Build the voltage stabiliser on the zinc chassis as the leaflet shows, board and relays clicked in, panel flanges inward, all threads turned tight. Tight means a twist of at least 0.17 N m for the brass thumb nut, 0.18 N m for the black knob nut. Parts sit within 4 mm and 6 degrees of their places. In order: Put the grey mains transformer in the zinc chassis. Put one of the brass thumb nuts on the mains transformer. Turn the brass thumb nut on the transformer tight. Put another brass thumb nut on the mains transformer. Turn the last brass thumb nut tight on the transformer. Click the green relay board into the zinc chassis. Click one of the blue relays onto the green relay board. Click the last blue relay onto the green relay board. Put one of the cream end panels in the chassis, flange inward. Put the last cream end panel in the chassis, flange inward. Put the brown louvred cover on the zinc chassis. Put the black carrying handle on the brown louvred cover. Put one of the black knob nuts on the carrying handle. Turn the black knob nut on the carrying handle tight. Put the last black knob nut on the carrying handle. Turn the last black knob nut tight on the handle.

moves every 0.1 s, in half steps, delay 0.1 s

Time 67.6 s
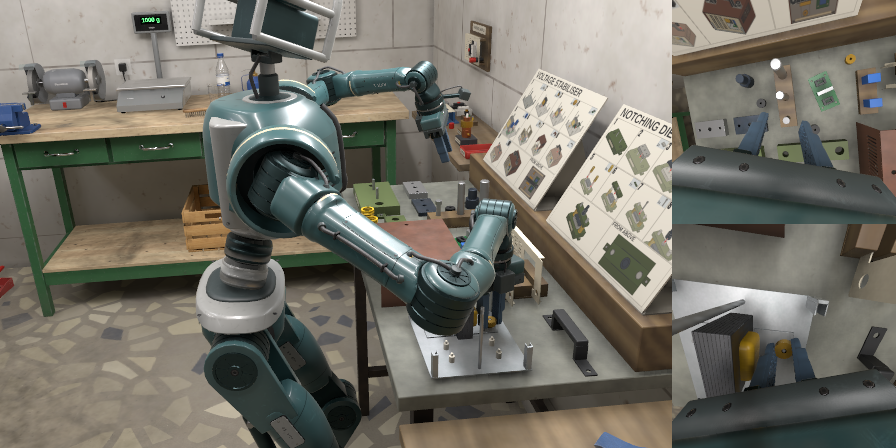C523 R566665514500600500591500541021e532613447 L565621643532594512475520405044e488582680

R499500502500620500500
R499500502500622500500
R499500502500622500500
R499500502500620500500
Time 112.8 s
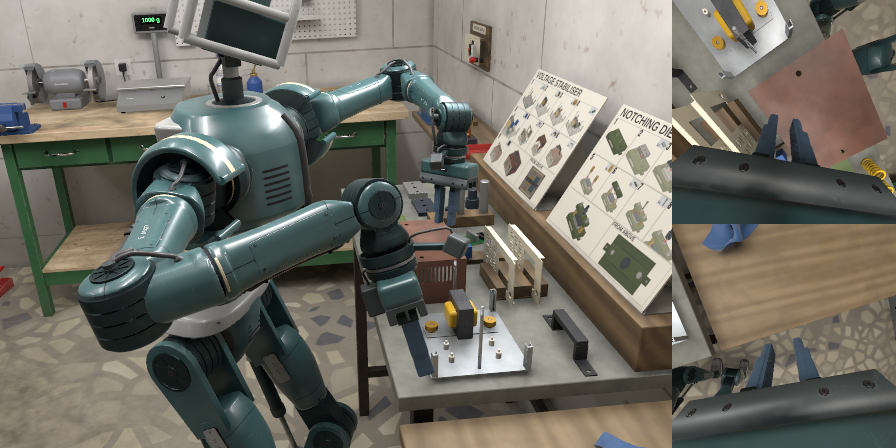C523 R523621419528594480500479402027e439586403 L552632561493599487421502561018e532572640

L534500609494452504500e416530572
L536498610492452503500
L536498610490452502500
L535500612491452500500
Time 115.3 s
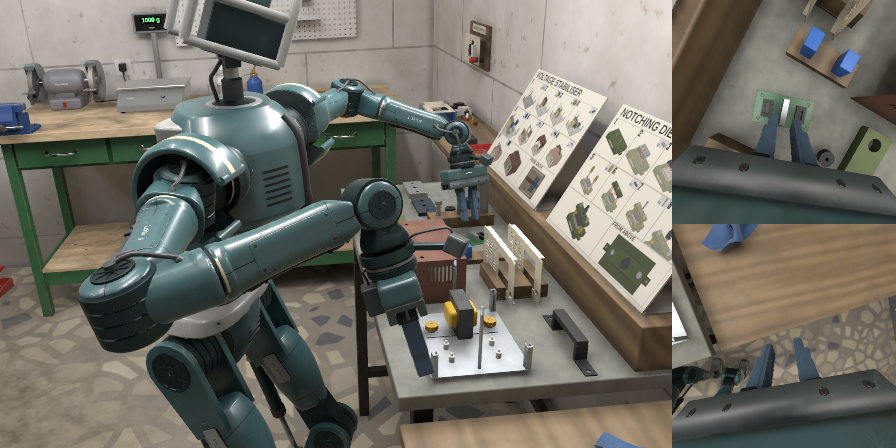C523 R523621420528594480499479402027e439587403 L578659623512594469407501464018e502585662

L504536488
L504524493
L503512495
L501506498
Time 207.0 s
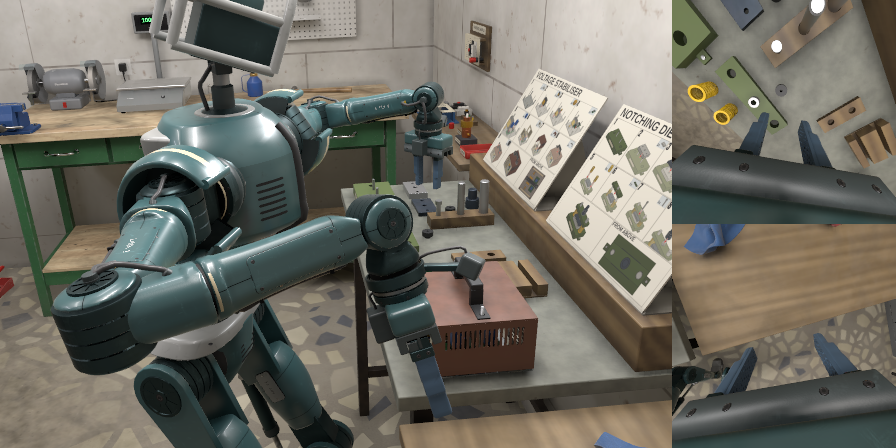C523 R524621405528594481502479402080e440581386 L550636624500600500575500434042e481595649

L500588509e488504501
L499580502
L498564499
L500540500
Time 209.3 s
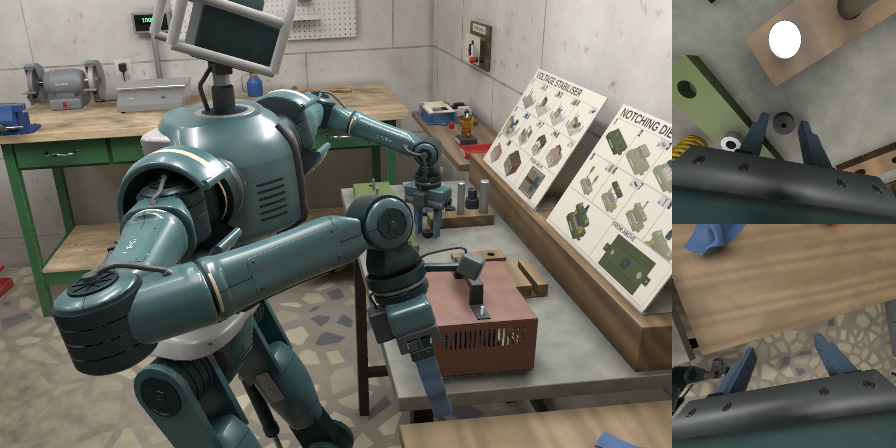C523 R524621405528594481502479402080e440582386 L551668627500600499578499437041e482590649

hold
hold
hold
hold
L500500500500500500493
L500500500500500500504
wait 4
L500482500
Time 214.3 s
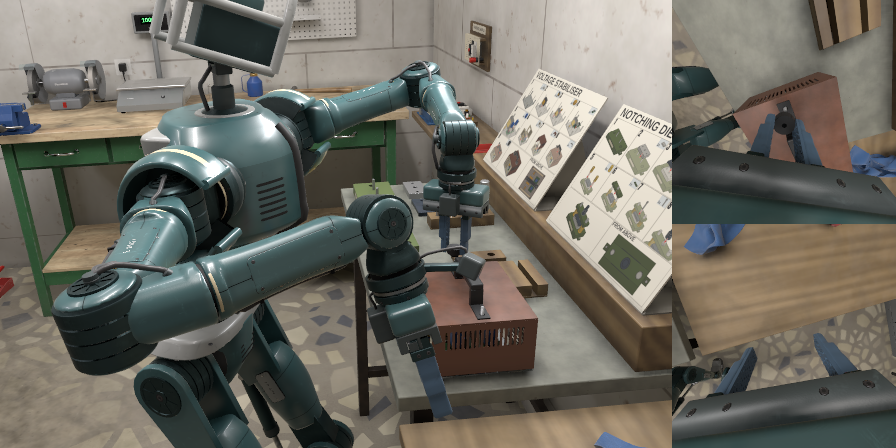C523 R524621405528594481502479402080e440582386 L550632524500600499588500453026e543567598

L503510504
L503510504
L501510503
L502510501
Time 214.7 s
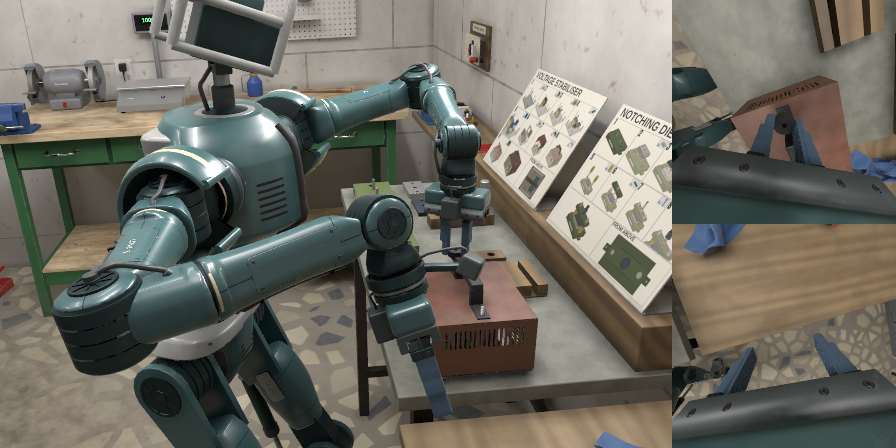C523 R524621405528594481502479402080e440582386 L551634524500600500588500453026e543568598

L500510500
L500510500
L500510500
L500510500
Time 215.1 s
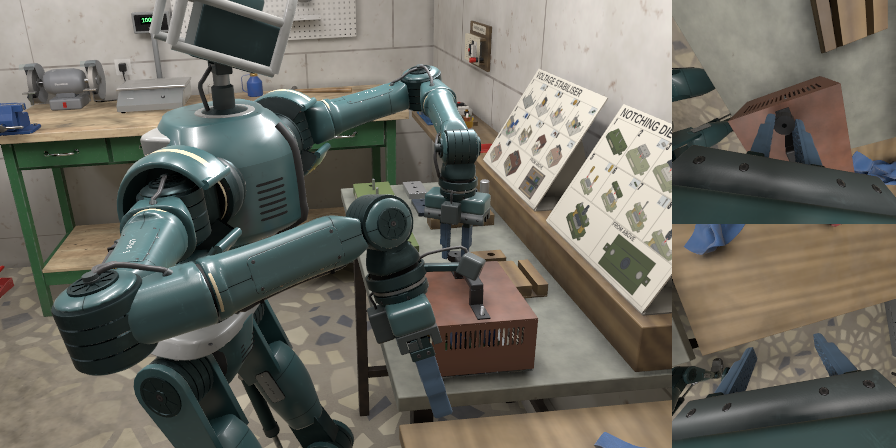C523 R524621405528594481502479402080e440582386 L551637525500600500588500453026e543569598

L500510500
L500508500
L500506500
hold
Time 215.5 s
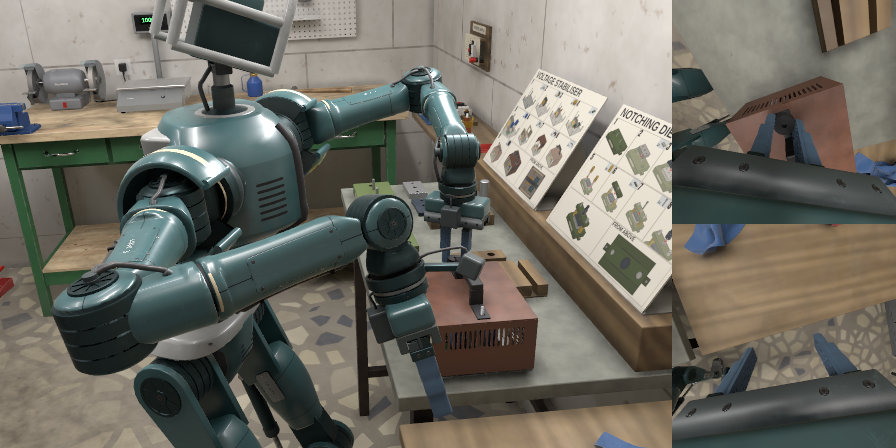C523 R524621405528594481502479402080e440582386 L551638525500600500588500453026e543570598

L500504500
L500500500
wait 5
L500500500499544502500
L500500500499590502500
L500500500499608502500
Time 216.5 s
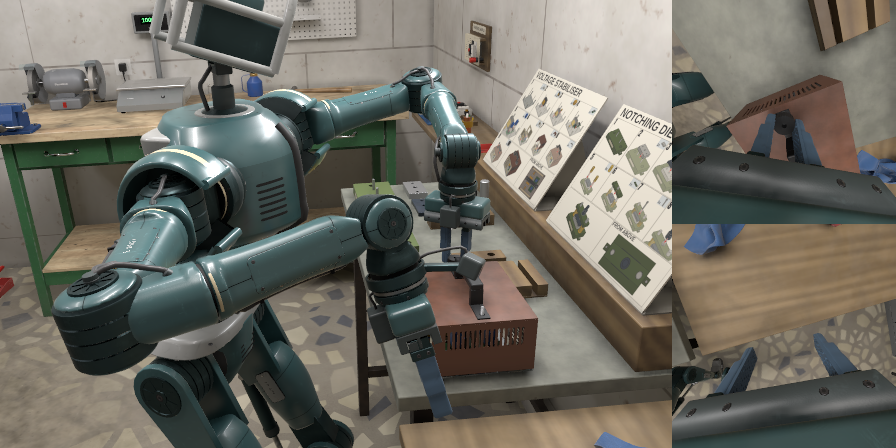C523 R524621405528594481502479402080e440582386 L551638525500600500582500442025e543570598

L500500500499610502500
L500500500499610502500e500500500
L502500501499610502500
L502500501500612500500
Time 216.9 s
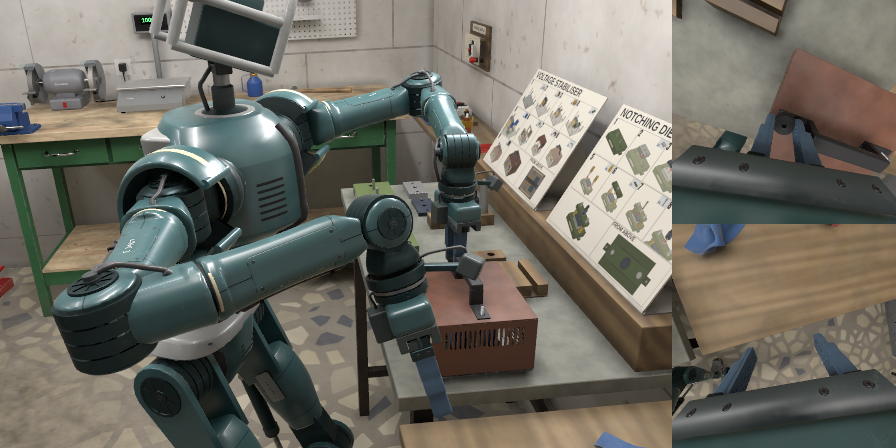C523 R524621405528594481502479402080e440582386 L551638525499600500515500401025e543572599

L502500501498612499500
L502500501498612499500
L503500499497612501500
L503500499497610501500e499500502
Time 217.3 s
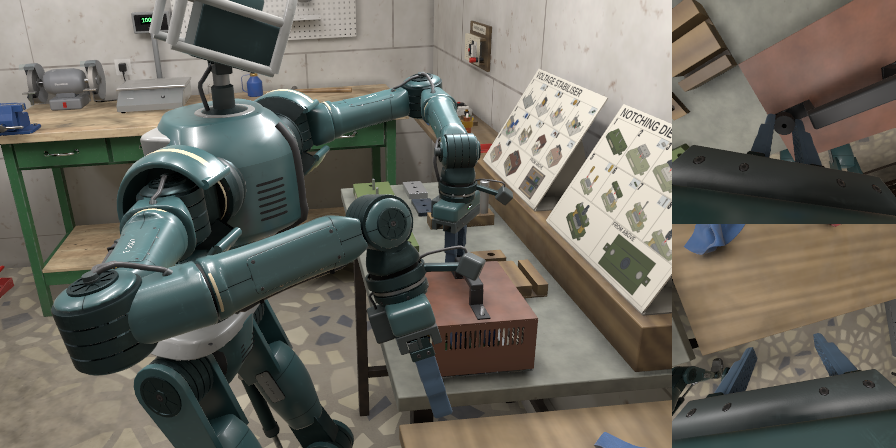C523 R524621405529594481502479402080e440581386 L551638525499600500437500423025e543574599

L503500499497610501500
L503500499497612501500
L503500499497612501504
L503500499497610501500
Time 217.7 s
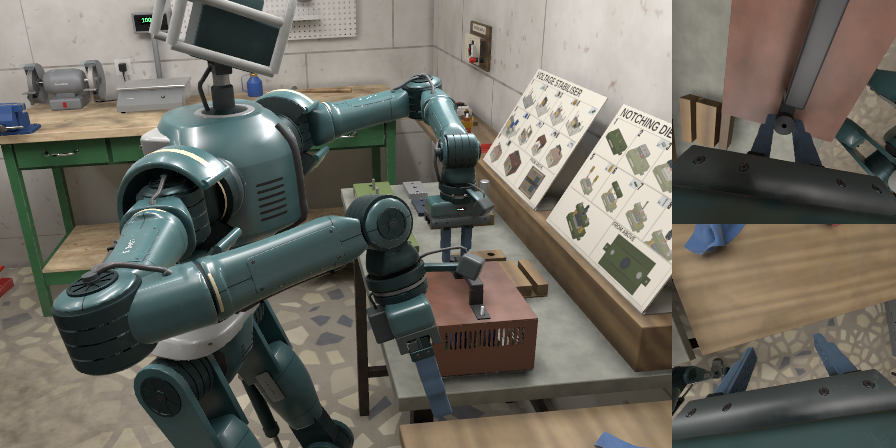C523 R524621405528594481502479402080e440582386 L551638525499600500401499484025e543575600

L504500497499610502500e501502498
L502500496499610502500
L502500496499610502500
L502500496499610502500
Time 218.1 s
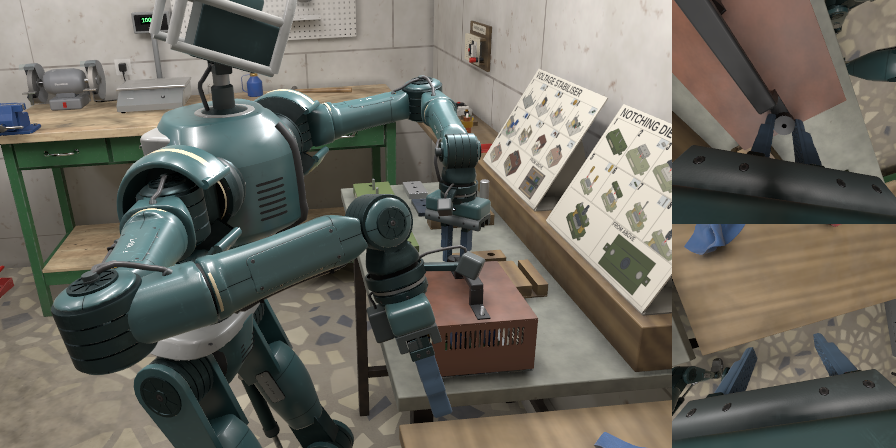C523 R524621405529594481502479402080e440582386 L551638525499600500421500562025e543576600

L502500496499612502500e501500498
L502500496499612502500
L502500496499612502500
L499500497499610502500
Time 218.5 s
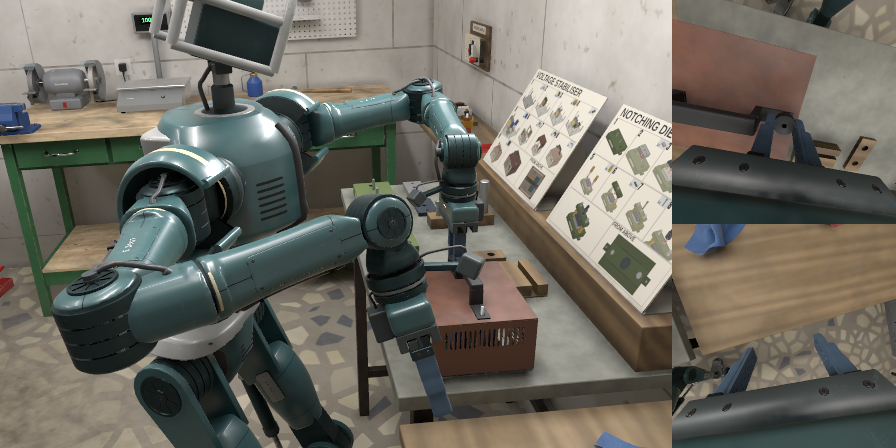C523 R524621405529594481502479402080e440581386 L551638525499600500503500600025e544576599

L499500497497610501500
L499500497497610501500e499498502
L499500497497606501500
L499500497497582501500
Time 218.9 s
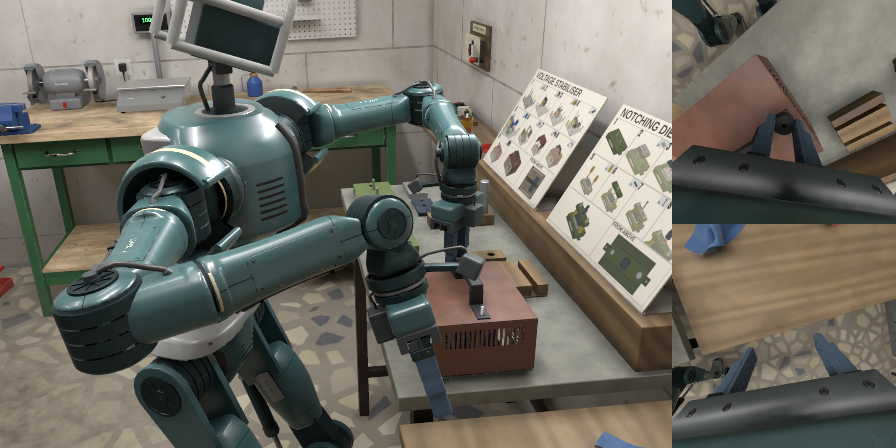C523 R524621405528594481502479402080e440581386 L551638525499600500568500574025e544577599

L499500497498552499510
L501500498500524500508
L501500498499508502500
hold
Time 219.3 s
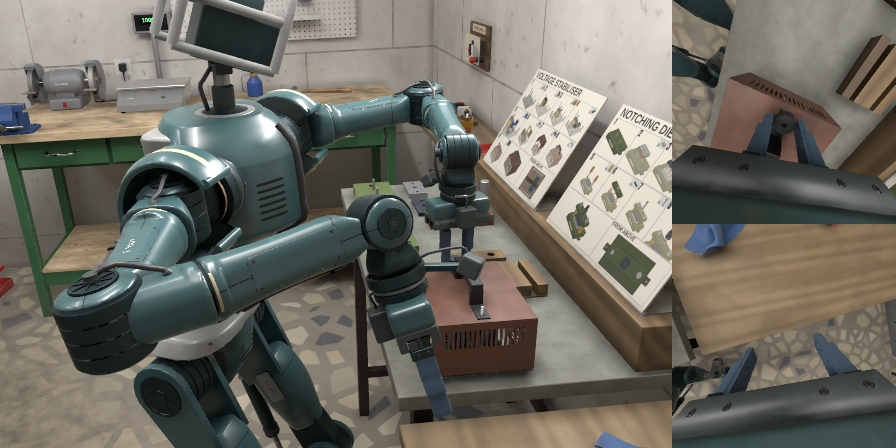C523 R524621405528594481502479402080e440582386 L551638524500600500596500529033e544578599

L499500502500492500500
L499494502500450500500
L499488502500406500500
L499490502500384500500e497486505
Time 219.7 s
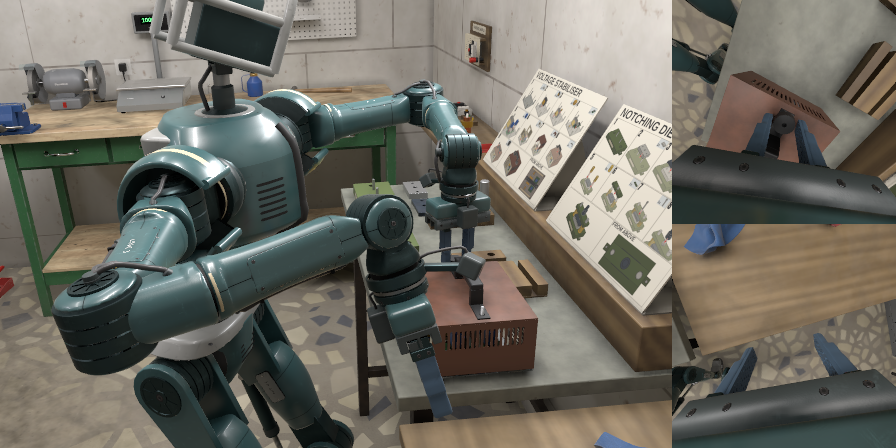C523 R524621405528594481502479402080e440582386 L551638524499600500590501543033e544578599

L499496502500382500500
L500500500500382500500
L500502500500380500500
L502500501500380500500e499492497
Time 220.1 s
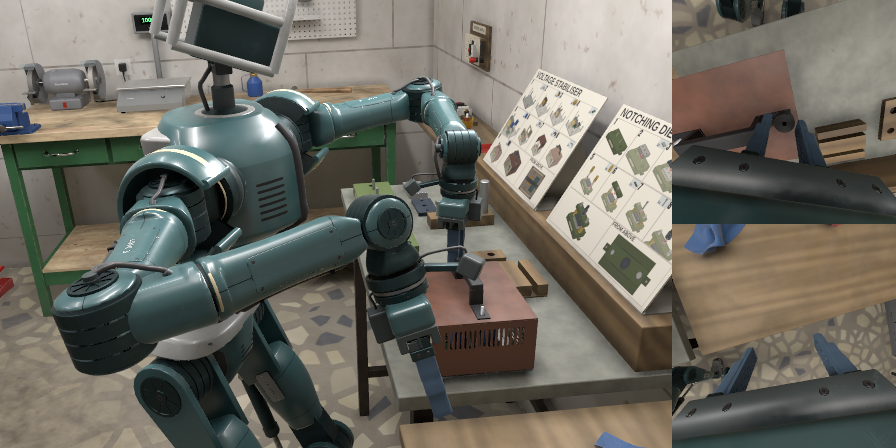C523 R524621405528594481502479402080e440582386 L551637525499600499526501597033e543576600

L500500500500380500500
L500500500500380500500
L500500500502382501500
L500500500502382501500e500492500
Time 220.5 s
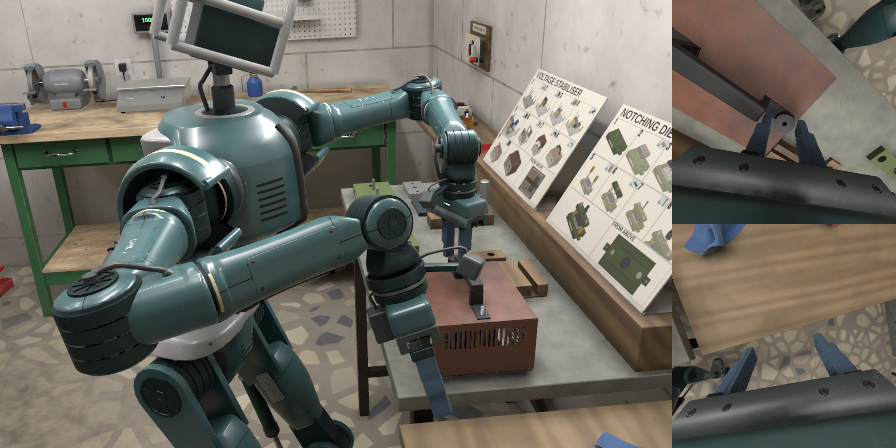C523 R524621405528594481502479402080e440582386 L551637525500600499441500581033e543575600

L500500500500382500500
L500500500500380500500
L500500500500380500500e499492497
L500500500501380498500
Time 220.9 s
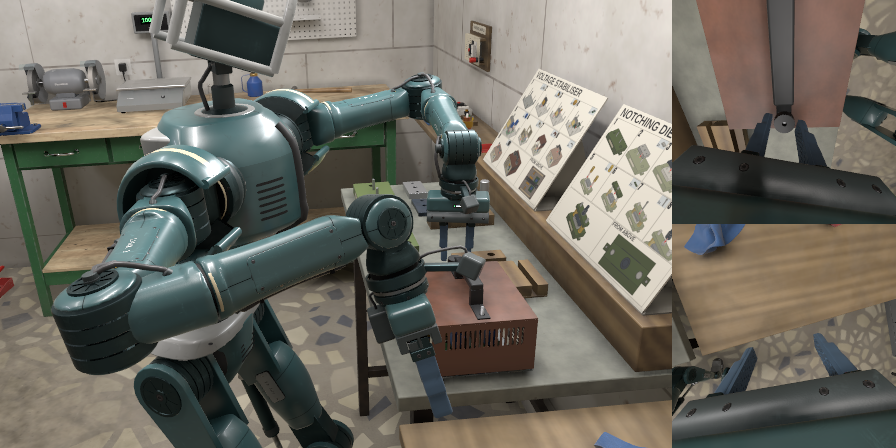C523 R524621405529594481502479402080e440581386 L551637525499600499400499505033e543574600

L500500500501380498500
L500500500500380500500
L500500500500382500500e499490497
L500500500502382501500
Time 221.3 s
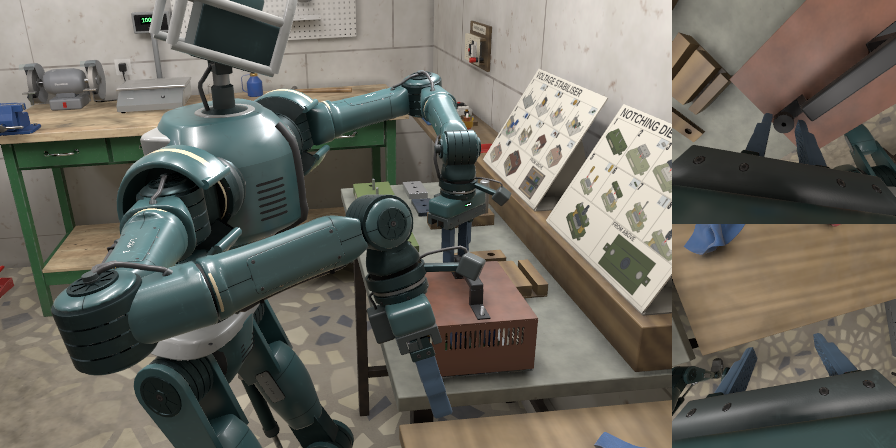C523 R524621405528594481502479402080e440581386 L551637525500600500426500433033e543573599

L500500500500380500500
L500502500500380500500e498490499
L500504500500380500500
L500504500502382501500
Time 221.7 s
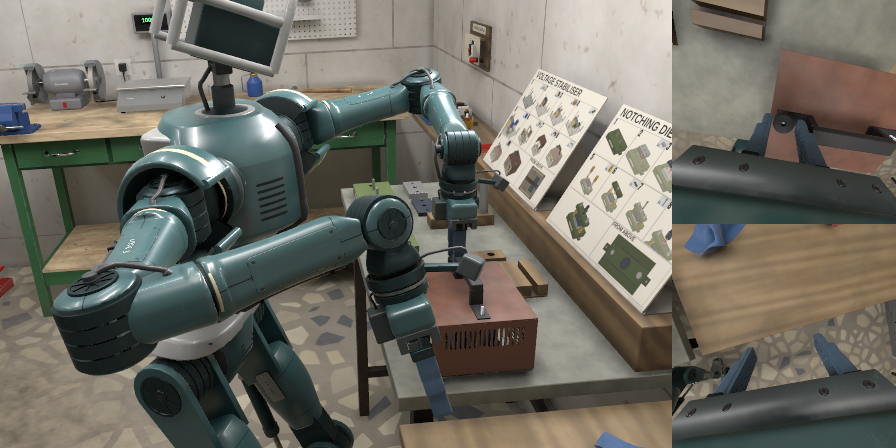C523 R524621405528594481502479402080e440582386 L551637525500600499516499401033e543570599

L500504500500386500500
L500502500500414500500
L500502500500448500487
L500502500500476500500
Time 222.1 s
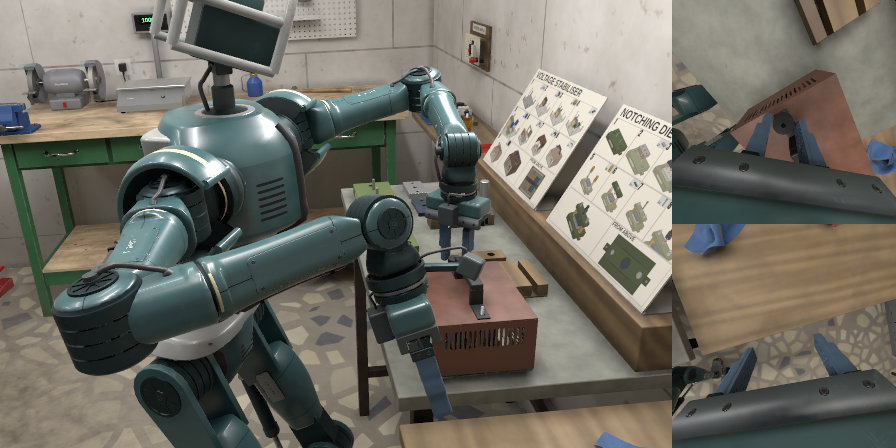C523 R524621405528594481502479402080e440582386 L551638525499600499578500437033e543570599

hold
hold
L500500500500500500500
L500500500500500500494
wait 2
L501500498500550500500e501496494
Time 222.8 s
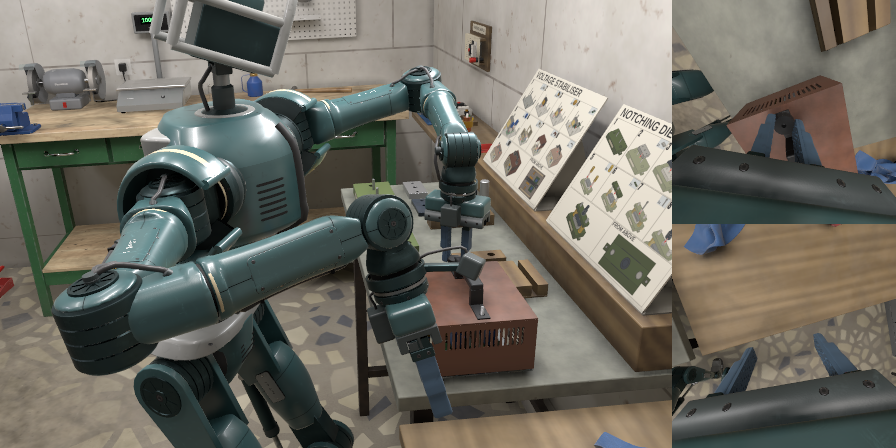C523 R524621405528594481502479402080e440582386 L551638525499600499587500451025e543570599

L501500498500598500500
L501500498500618500500
L500500500500620500500
L501500498500618500500
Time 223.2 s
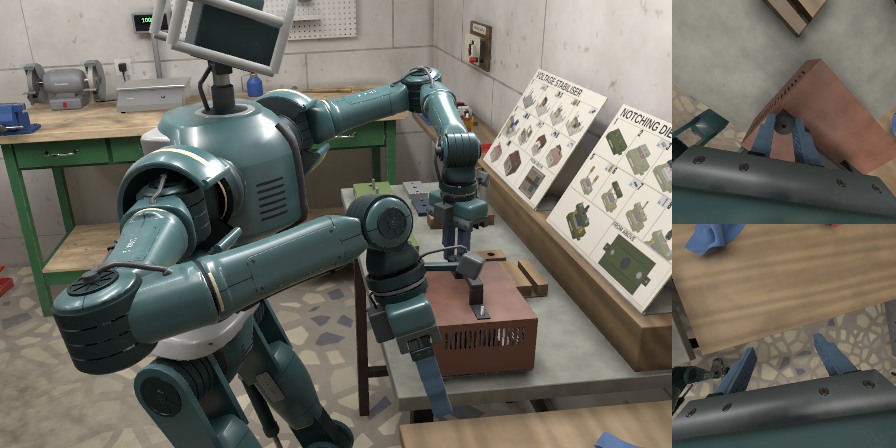C523 R524621405529594481502479402080e440581386 L551638525499600500546500411025e543570599

L501500498500618500500e501502498
L501500498500620500500
L501500498499620502500
L501500498499618502500
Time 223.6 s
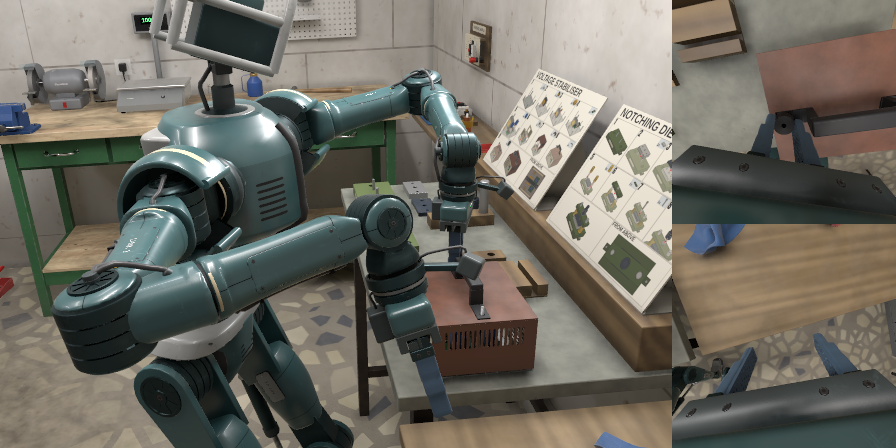C523 R524621405528594481502479402080e440581386 L551638525500600500460500408025e543572599

L501500498497618501500e500504500
L501500498497620501500
L501500498497620501500
L501500498499618502500
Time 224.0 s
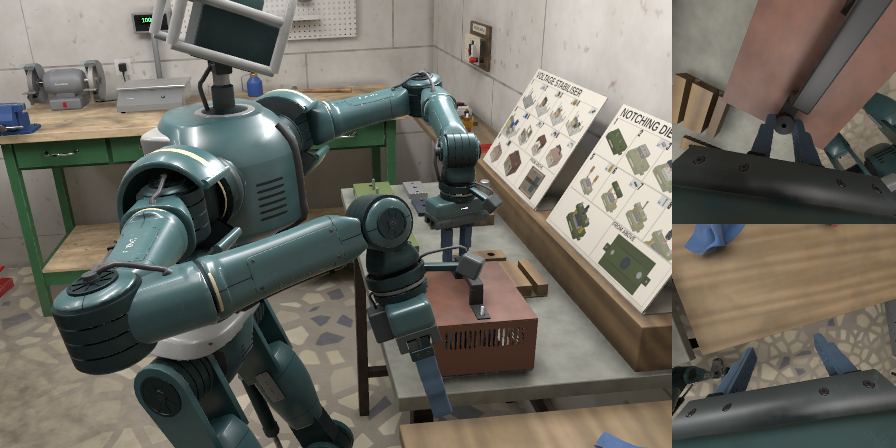C523 R524621405529594481502479402080e440581386 L551638525500600500404500473025e543573599

L501500498499620502500e500504500
L501500498499620502500
L501500498499620502500
L501500498499618502500
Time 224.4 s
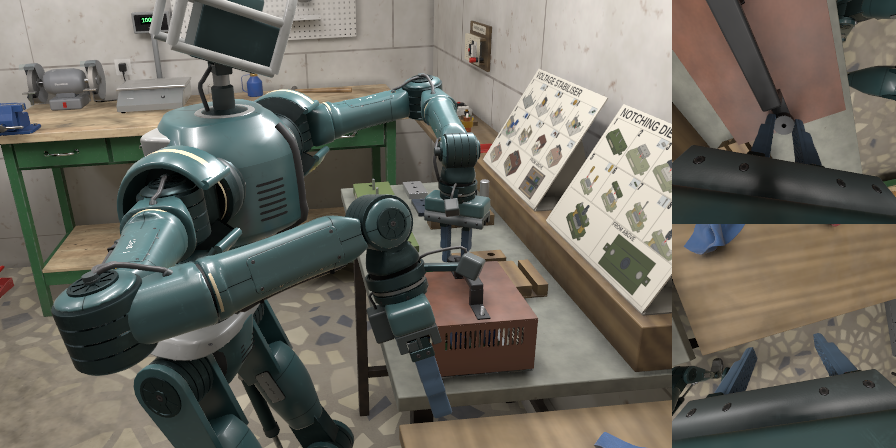C523 R524621405528594481502479402080e440582386 L551638525500600500419500558025e543574599

L501500498499620502500e500502500
L501500498499620502500
L501500498499620502500
L501500498499620502500
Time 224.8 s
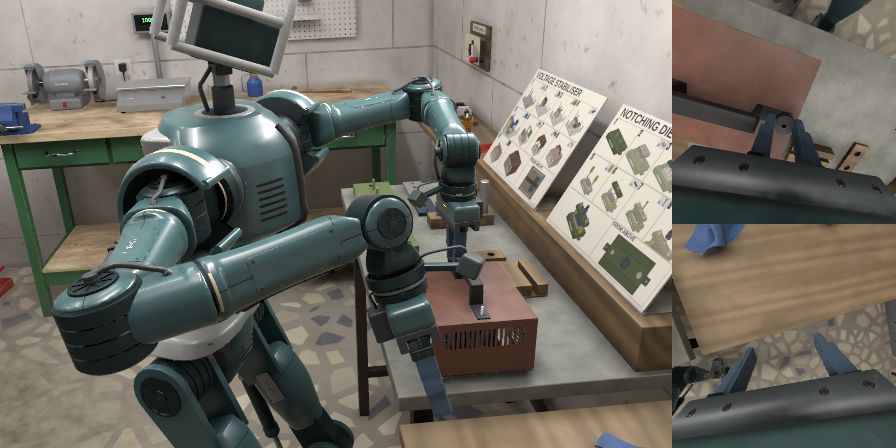C523 R524621405528594481502479402080e440582386 L551638525500600500494500600025e543576600

L501500498500618500500e501502498
L501500498500618500500
L501500498499614502500
L501500498499586502500
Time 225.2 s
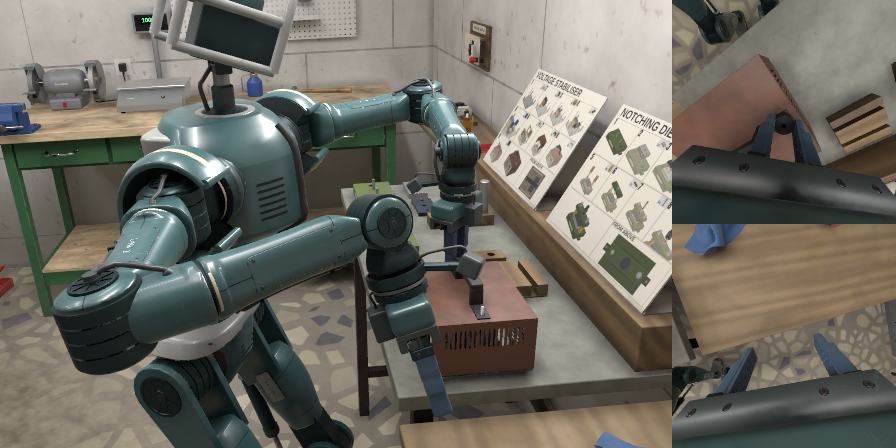C523 R524621405529594481502479402080e440581386 L551638525500600500573500568025e544577600

L501500498499552502510
L501500498497526501509
hold
L499500502500500500500
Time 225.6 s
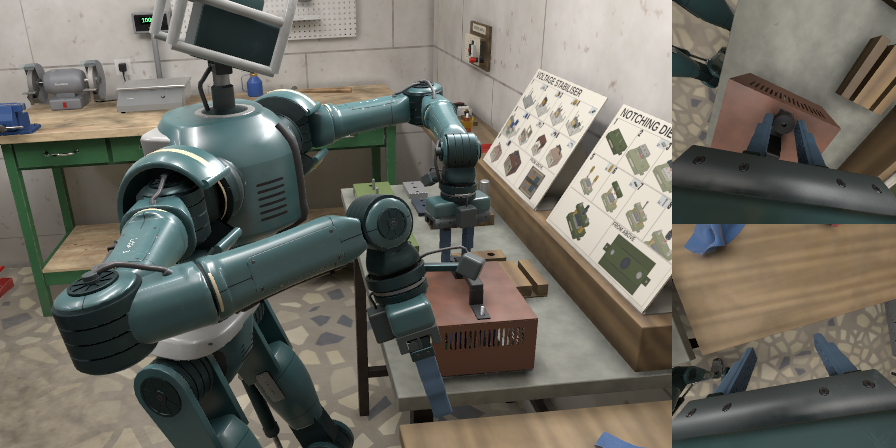C523 R524621405528594481502479402080e440582386 L551638525500600500596501529035e544578600

L499500502500490500500
L500496500500450500500e499488497
L500492500500406500500
L500494500502386501500
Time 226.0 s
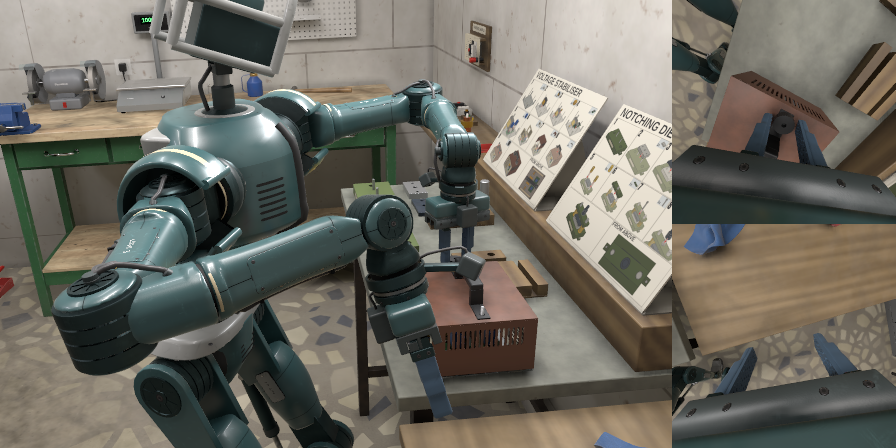C523 R524621405528594481502479402080e440582386 L551638525499600499594501535034e544577600

L500498500502382501500
L500500500500380500500e499492502
L500500500500380500500
L500500500500380500500
